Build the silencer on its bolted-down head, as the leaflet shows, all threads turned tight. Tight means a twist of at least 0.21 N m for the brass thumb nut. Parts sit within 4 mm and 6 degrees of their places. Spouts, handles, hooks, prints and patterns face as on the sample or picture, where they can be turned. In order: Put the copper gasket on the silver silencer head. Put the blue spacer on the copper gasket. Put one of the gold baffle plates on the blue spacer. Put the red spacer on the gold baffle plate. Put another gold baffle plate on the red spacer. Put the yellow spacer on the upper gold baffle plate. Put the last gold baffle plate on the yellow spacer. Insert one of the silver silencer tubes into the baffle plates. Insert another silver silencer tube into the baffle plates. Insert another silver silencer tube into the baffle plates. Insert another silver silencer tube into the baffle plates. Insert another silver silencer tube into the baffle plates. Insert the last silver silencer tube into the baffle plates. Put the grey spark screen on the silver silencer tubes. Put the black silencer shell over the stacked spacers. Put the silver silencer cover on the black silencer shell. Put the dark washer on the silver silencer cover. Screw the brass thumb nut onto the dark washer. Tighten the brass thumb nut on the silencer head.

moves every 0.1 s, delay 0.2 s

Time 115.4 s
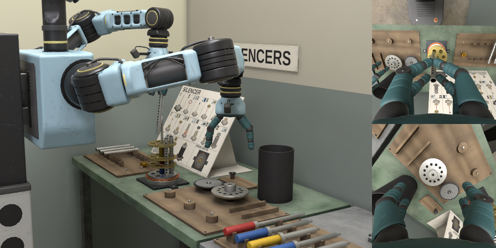C511 R528584621500600500401500517107t519439631i519562631m481561631r481439631e513521546 L475552664495600497451500587000t519505631i519492631m481486631r481512631e413503706

L497506499
L496513500
L496519500e499504503
L496520500
L496517500
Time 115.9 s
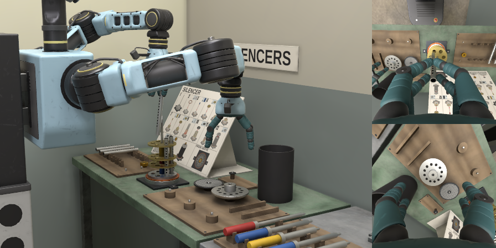C511 R528584621500600500401500517107t519439631i519562631m481561631r481439631e513521546 L474554664495600497451500587000t519505631i519492631m481486631r481512631e412504707

L496512500
L498507501
L500503502
L502502502
L502501502
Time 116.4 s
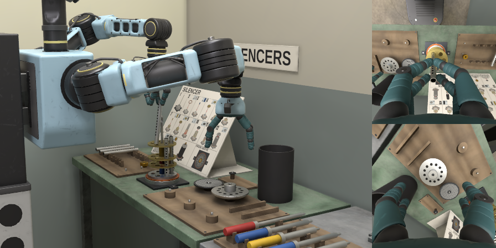C511 R528584621500600500401500517107t519439631i519562631m481561631r481439631e513521546 L473560664495600497451500587000t519505631i519492631m481486631r481512631e412505708

L501503500
L498505499
L495508497
L494509496
L494509496
